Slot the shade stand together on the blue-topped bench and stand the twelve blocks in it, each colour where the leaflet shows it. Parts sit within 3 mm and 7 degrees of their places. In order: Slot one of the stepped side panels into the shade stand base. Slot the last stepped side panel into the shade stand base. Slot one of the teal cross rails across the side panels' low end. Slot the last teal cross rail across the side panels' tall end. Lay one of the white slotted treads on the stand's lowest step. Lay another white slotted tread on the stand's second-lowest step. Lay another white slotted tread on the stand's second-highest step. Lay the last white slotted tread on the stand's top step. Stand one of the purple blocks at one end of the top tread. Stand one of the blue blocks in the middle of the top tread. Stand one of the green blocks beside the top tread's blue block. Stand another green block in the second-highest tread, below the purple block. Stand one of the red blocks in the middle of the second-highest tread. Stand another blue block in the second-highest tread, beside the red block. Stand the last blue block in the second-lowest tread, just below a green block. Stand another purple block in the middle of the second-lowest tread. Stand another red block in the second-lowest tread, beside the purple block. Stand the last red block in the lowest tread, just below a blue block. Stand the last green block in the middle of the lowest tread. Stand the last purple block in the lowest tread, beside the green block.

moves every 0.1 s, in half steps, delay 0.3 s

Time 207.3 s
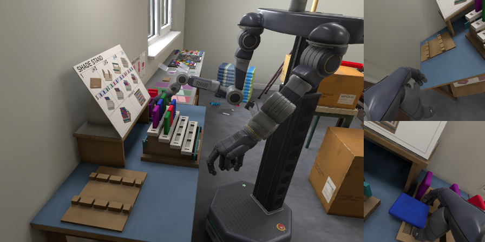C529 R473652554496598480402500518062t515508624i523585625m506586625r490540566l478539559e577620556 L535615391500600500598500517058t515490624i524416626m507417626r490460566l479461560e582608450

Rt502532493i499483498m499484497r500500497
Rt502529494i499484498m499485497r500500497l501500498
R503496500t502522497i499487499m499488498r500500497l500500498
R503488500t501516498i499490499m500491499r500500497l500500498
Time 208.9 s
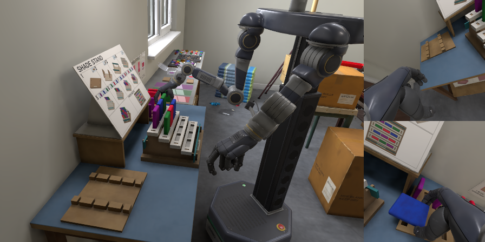C529 R479638555496598480402500518057t515511625i523583626m507584625r490542556l478542551e578620556 L535615391500600500598500517058t515490624i524416626m507417626r490460566l479461560e582608450

R506484498501500502500t501515498i500492500m499493499
R509466495502498503500i500493500
R511442491507494505500t501514499
R510422484512488509500m500493499
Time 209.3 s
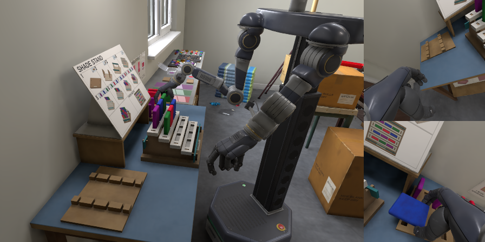C529 R479637555496598480402500518057t515511624i523583625m507584625r490543556l478542551e577620556 L535615391500600500598500517058t515490624i524416626m507417626r490460566l479461560e582608450

R510408477517484512500
R505400471522482516500t501515498
R502398463524480517500
R499400460522478516500
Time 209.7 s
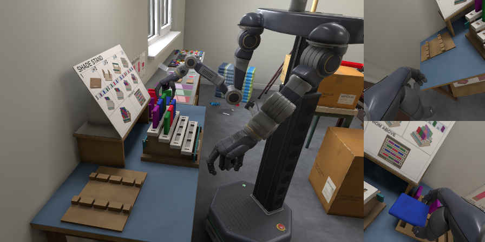C529 R481624553492599487401494511058t515511624i524583625m506584625r490543556l478542551e575620557 L535615391500600500598500517058t515490624i524416626m507417626r490460566l479461560e582608450

R497404451522478516500
R497410444524478517500
R499420437524478517500
R503430429524478517500
